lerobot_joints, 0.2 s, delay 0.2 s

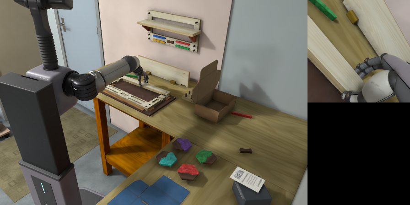R joints 97 17 50 56 -101 -44 67, 687 -133 918, -1 -5 -100, 97 -24 1, 34, tips 13 15 105, 20 62 105, 6 61 105, -8 37 47. Torso joints 825. Base. Camera -695 -841 1728, 77 35 -53, 42 -91 1
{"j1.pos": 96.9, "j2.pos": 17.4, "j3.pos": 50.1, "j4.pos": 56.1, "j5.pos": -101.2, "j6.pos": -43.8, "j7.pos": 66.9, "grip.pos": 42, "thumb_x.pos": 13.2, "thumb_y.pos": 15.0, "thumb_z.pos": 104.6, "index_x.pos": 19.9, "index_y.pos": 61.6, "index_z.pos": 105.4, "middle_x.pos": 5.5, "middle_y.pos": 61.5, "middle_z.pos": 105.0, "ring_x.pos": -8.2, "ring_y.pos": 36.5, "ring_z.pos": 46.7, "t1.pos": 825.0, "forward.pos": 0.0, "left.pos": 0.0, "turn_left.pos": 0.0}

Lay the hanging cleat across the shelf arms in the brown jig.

{"j1.pos": 97.3, "j2.pos": 17.7, "j3.pos": 49.9, "j4.pos": 57.8, "j5.pos": -101.5, "j6.pos": -42.7, "j7.pos": 66.1, "grip.pos": 24, "thumb_x.pos": 14.6, "thumb_y.pos": 41.0, "thumb_z.pos": 97.6, "index_x.pos": 18.8, "index_y.pos": 48.3, "index_z.pos": 102.3, "middle_x.pos": 5.0, "middle_y.pos": 48.8, "middle_z.pos": 100.9, "ring_x.pos": -8.2, "ring_y.pos": 36.6, "ring_z.pos": 46.6, "t1.pos": 825.1, "forward.pos": 0.1, "left.pos": -0.2, "turn_left.pos": 0.0}
